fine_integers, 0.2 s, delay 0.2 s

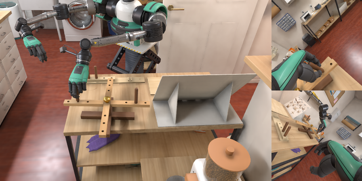R 632 -141 154, 6 34 -94, 17 93 34, 44, tips 15 17 125, 24 77 125, 6 77 125, -10 40 66, -21 39 59. L 703 236 141, 7 1 -100, -88 -46 -7, 9, tips 16 -34 124, 24 -58 125, 6 -58 125, -10 -41 61, -21 -40 55. Base. Camera 1159 911 757, -64 -48 -61, -62 79 3
63232,-14053,15362,2737,30545,5357,4431,1500,1725,12469,2402,7651,12500,588,7662,12532,-950,3961,6631,-2114,3889,5945,70341,23604,14078,-26474,16031,-838,903,1555,-3398,12437,2412,-5787,12549,589,-5816,12485,-984,-4110,6090,-2139,-3990,5542,0,0,0

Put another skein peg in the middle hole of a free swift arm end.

63226,-14045,15369,2739,30546,5356,4398,1515,1724,12474,2418,7660,12497,584,7706,12527,-951,3956,6601,-2135,3934,5923,70331,23615,13592,-26470,16033,-840,0,1647,-3795,12335,2299,-5577,12483,629,-5710,12452,-989,-4110,6075,-2113,-4019,5544,-5,-2,0
